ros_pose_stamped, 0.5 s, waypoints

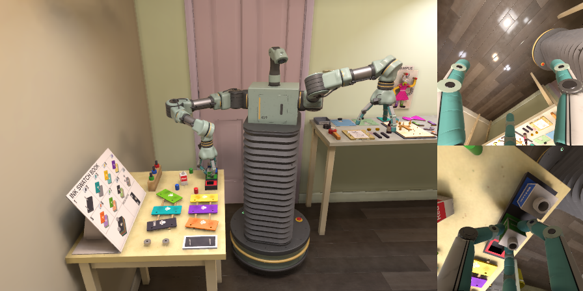R 416 -282 48, -1 3 -100, -23 97 3, 28, tips 0 -18 143, 22 10 144, -21 10 144. L 360 478 335, 0 0 -100, 0 -100 0, 142, tips 0 82 147, 71 -41 147, -71 -41 147. Base. Camera 1708 129 777, -89 -25 -39, -25 97 -4
right_pose: {position: {x: 0.4161, y: -0.2819, z: 0.0483}, orientation: {x: 0.115, y: -0.993, z: -0.017, w: 0.002}}
right_gripper: {position: 0.0276}
right_thumb: {thumb_x: 0.0000, thumb_y: -0.0180, thumb_z: 0.1433}
right_index: {index_x: 0.0218, index_y: 0.0102, index_z: 0.1443}
right_middle: {middle_x: -0.0212, middle_y: 0.0099, middle_z: 0.1444}
left_pose: {position: {x: 0.3601, y: 0.4776, z: 0.3355}, orientation: {x: 1.000, y: 0.000, z: 0.000, w: 0.001}}
left_gripper: {position: 0.1421}
left_thumb: {thumb_x: 0.0000, thumb_y: 0.0820, thumb_z: 0.1466}
left_index: {index_x: 0.0711, index_y: -0.0411, index_z: 0.1465}
left_middle: {middle_x: -0.0711, middle_y: -0.0410, middle_z: 0.1465}
base: {forward: 0.0000, left: 0.0000, turn_left: 0.000}

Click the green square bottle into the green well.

right_pose: {position: {x: 0.4163, y: -0.2799, z: 0.0565}, orientation: {x: 0.115, y: -0.993, z: -0.017, w: 0.009}}
right_gripper: {position: 0.0133}
right_thumb: {thumb_x: 0.0000, thumb_y: -0.0028, thumb_z: 0.1363}
right_index: {index_x: -0.0024, index_y: -0.0003, index_z: 0.1325}
right_middle: {middle_x: 0.0027, middle_y: -0.0013, middle_z: 0.1320}
left_pose: {position: {x: 0.3616, y: 0.4756, z: 0.3359}, orientation: {x: 1.000, y: 0.000, z: 0.000, w: 0.001}}
